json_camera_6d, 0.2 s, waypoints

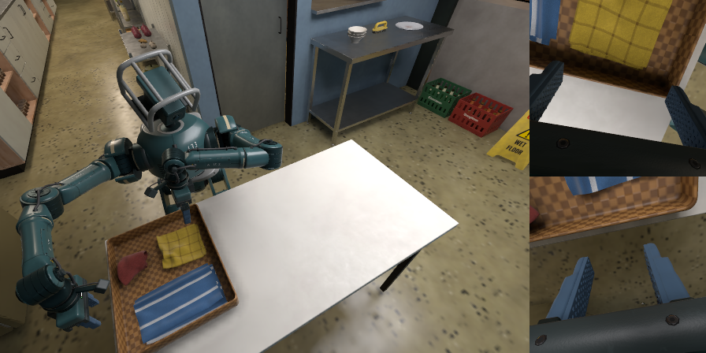R -460 368 676, 3 68 73, 49 62 -61, 50. L -282 110 858, -10 74 67, -50 -62 61, 100. Base. Camera 1700, -4 -69 -72
{"right": {"position": [-0.460, 0.368, 0.676], "rotation": [0.871, -0.378, 0.315, 0.490, 0.624, -0.608], "gripper": 0.050}, "left": {"position": [-0.282, 0.110, 0.858], "rotation": [-0.859, 0.271, -0.434, -0.501, -0.618, 0.606], "gripper": 0.100}, "base": [0.000, 0.000, 0.000]}

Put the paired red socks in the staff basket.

{"right": {"position": [-0.460, 0.368, 0.676], "rotation": [0.871, -0.376, 0.316, 0.490, 0.627, -0.606], "gripper": 0.050}, "left": {"position": [-0.274, 0.107, 0.860], "rotation": [-0.861, 0.286, -0.421, -0.501, -0.619, 0.605], "gripper": 0.101}, "base": [0.000, 0.000, 0.000]}
